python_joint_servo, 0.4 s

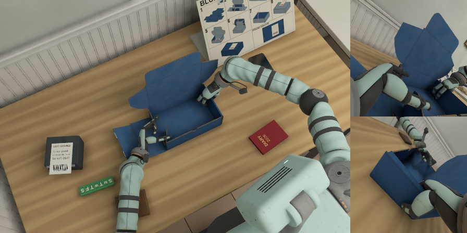R joints 72 43 -57 67 124 -75 -40, 596 -126 26, 5 0 -100, 5 100 0, 9, tips 13 33 101, 20 53 104, 3 55 103. L joints 30 37 -24 93 107 -27 29, 564 93 71, 4 -98 -17, -100 -3 -4, 52, tips 24 6 104, 16 -81 106, 5 -37 61. Torso joints 195. Base. Camera 80 271 1323, 37 -18 -91, -47 -88 -2
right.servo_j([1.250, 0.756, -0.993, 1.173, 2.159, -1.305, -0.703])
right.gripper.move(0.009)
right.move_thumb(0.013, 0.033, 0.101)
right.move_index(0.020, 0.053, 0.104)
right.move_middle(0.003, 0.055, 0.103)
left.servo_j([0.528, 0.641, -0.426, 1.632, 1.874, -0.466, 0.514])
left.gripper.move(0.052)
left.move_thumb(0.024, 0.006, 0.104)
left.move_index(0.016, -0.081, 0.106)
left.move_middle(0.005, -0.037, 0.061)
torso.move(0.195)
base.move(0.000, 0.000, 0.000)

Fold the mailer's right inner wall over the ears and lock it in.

right.servo_j([1.247, 0.744, -0.995, 1.161, 2.157, -1.303, -0.711])
right.gripper.move(0.000)
right.move_thumb(0.017, 0.055, 0.090)
right.move_index(0.017, 0.034, 0.096)
right.move_middle(0.003, 0.053, 0.102)
left.servo_j([0.523, 0.626, -0.418, 1.618, 1.884, -0.475, 0.484])
left.gripper.move(0.053)
left.move_thumb(0.013, 0.005, 0.105)
left.move_index(0.013, -0.084, 0.106)
left.move_middle(0.005, -0.036, 0.062)
torso.move(0.194)
